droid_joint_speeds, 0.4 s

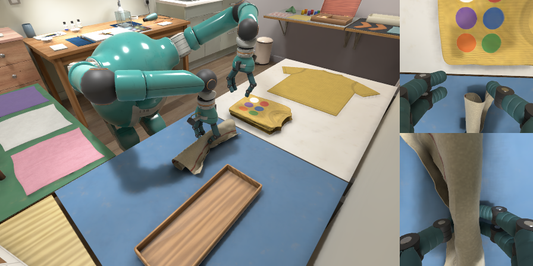R joints 135 46 -92 95 -76 79 74, 518 -16 43, 4 0 -100, -100 -3 -4, 15, tips 0 -14 142, 12 19 145, -12 18 145. L joints 151 80 -103 108 -64 87 56, 485 217 146, 0 0 -100, 100 1 0, 50, tips 0 34 146, 12 -33 146, -12 -33 147. Torso joints 310. Base. Camera 942 -475 576, -55 55 -63, 71 70 -1

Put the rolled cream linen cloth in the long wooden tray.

[0.11, 0.42, 0.03, 0.20, 0.14, 0.14, -0.20, 1.00, 0.000, 0.008, 0.000, 0.000, -0.009, -0.001, 0.000, -0.006, -0.001, 0.00, 0.00, 0.00, 0.00, 0.00, 0.00, 0.00, 0.60, 0.000, 0.000, 0.000, 0.000, 0.000, 0.000, 0.000, 0.000, 0.000, 0.000, 0.000, 0.000, 0.000]
